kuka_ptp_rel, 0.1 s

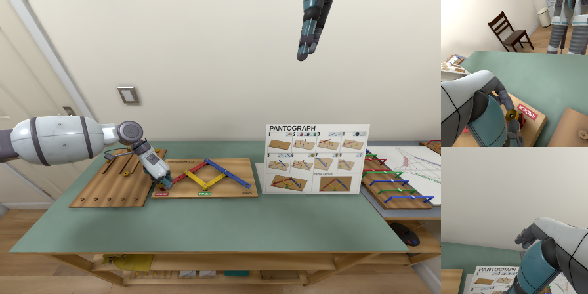R joints 138 29 -73 101 77 -105 74, 688 -14 528, 0 0 -100, 99 -11 0, 119, tips 21 -14 152, 30 130 154, 6 130 155. L joints 111 86 -103 114 120 -63 -84, 487 398 37, 2 0 -100, 14 99 0, 8, tips 25 -38 132, 26 -78 134, 9 -54 84. Torso joints 452. Base. Camera 209 30 570, 73 27 -63, 35 -94 0

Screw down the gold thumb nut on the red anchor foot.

R: PTP_REL {A1 0.15, A2 -0.05, A3 0.06, A4 -0.06, A5 0.04, A6 -0.08, A7 -0.02}
L: PTP_REL {A1 2.08, A2 -2.59, A3 -1.86, A4 -0.89, A5 -0.37, A6 -5.38, A7 -7.38}
L: GRIP(0.0)
L: SET_middle({middle_x 0.0, middle_y 0.2, middle_z -2.3})
SET_torso({t1 -0.9})
